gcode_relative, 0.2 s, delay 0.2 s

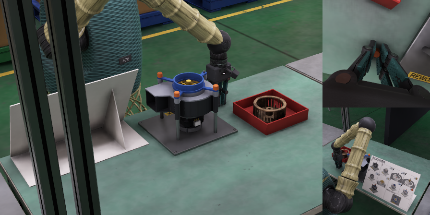R 566 156 21, 0 0 -100, -11 -99 0, 13. Base. Camera 1816 -1129 987, -68 55 -49, 65 76 -4

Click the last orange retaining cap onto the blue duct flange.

G91 G1 X1.4 Y-5.2 Z42.1 A0.0 B0.0 C0.0 S7.5
